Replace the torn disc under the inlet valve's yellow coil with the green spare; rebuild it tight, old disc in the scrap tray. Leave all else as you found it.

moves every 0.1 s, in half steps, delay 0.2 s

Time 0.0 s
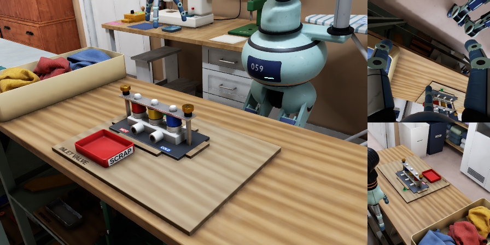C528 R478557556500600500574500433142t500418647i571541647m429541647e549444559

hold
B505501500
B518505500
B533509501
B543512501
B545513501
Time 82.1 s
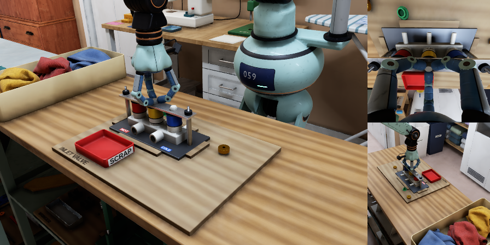C528 R480582432500600500536500407012t500486632i512507632m487507632e527476490

R500456500
R503452500t500510493i486492489m515491488
R510458507t500512491i484491486m517490486
R522470514t500513490i483490485m518489484
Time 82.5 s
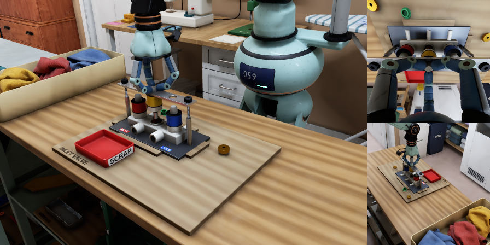C528 R480574432499600499536499407012t500486632i512507632m487507632e528472493

R538494523t500514490i482489484m519489483
R554516533
R562532539501500499500
R563538541
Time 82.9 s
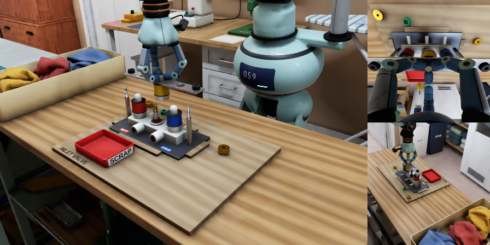C528 R488571437499600499536499407012t500486632i512507632m487507632e534464497

R562542539
R562542539
R562542539
R564544539
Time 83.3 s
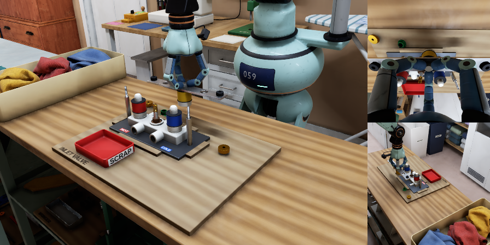C528 R501580445500600499536500407012t500486632i513507632m488507632e538460500

R559544537
R553544534
R540540525
R526536516
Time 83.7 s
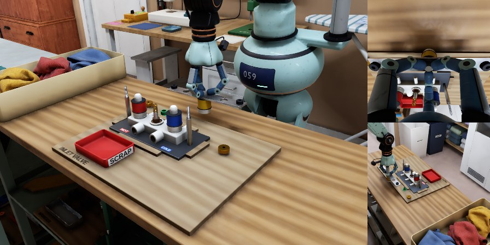C528 R513589452500600499536500407012t500486632i513507632m488507632e541458500

R512528508
R503518503
R500510500
R500502500
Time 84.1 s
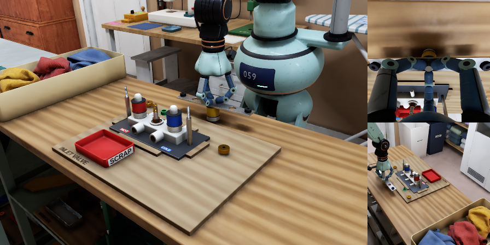C528 R517596455500600500536500407012t500486632i513507632m488507632e541460497

hold
hold
R500502500t500511492i485492488m514491488
R500502500500498500500t500504498i494497497m505497497
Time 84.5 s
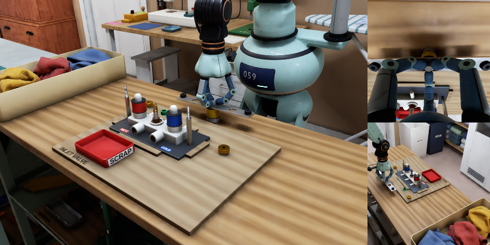C528 R517596455500600500536500407012t500486632i513507632m488507632e540460497

Rt500499500i501500500m499500500
Rt500496500i503501500m497502500
Rt500495500i505502500m496502500
Ri504502500
